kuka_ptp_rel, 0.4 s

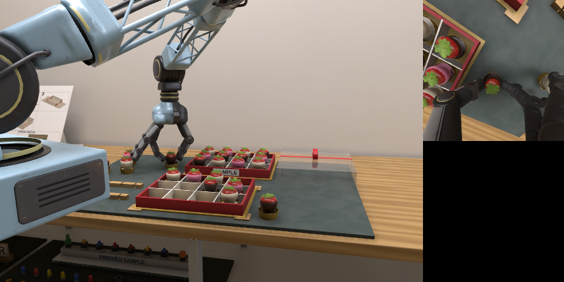R joints 24 64 64 100 -64 62 -77, 710 209 57, -2 2 -100, -76 65 3, 32, tips 0 -31 175, 30 115 165, 0 25 178, -30 115 165. Torso joints 548. Camera -206 -567 353, 81 54 -21, 55 -83 -2

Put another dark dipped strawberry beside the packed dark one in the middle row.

PTP_REL {A1 6.11, A2 -4.35, A3 4.22, A4 5.82, A5 2.12, A6 1.19, A7 -3.26}
GRIP(16.7)
SET_index({index_x 0.0, index_y -8.0, index_z 4.7})
SET_ring({ring_x 0.0, ring_y -4.7, ring_z 3.3})
